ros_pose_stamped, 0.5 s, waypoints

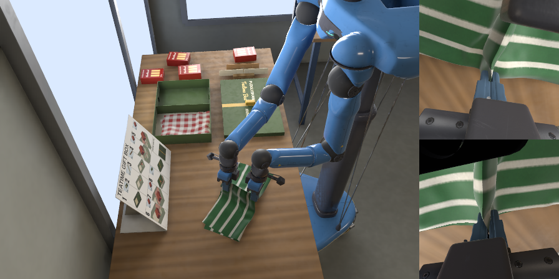R 475 223 60, 5 7 -100, 54 84 9, 7. L 370 298 76, 8 8 -99, -53 -84 -12, 4. Base. Camera 574 1139 1397, -3 -67 -75, -99 9 -4
right_pose: {position: {x: 0.4752, y: 0.2231, z: 0.0600}, orientation: {x: 0.281, y: 0.959, z: 0.042, w: 0.014}}
right_gripper: {position: 0.0072}
left_pose: {position: {x: 0.3698, y: 0.2979, z: 0.0758}, orientation: {x: -0.959, y: 0.278, z: -0.027, w: 0.052}}
left_gripper: {position: 0.0038}
base: {forward: 0.0000, left: 0.0000, turn_left: 0.000}

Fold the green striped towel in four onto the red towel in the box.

right_pose: {position: {x: 0.5085, y: 0.2752, z: 0.1667}, orientation: {x: 0.280, y: 0.951, z: 0.129, w: 0.039}}
right_gripper: {position: 0.0046}
left_pose: {position: {x: 0.4013, y: 0.3480, z: 0.1740}, orientation: {x: -0.945, y: 0.267, z: -0.082, w: 0.171}}
left_gripper: {position: 0.0000}
base: {forward: -0.0002, left: 0.0001, turn_left: 0.000}
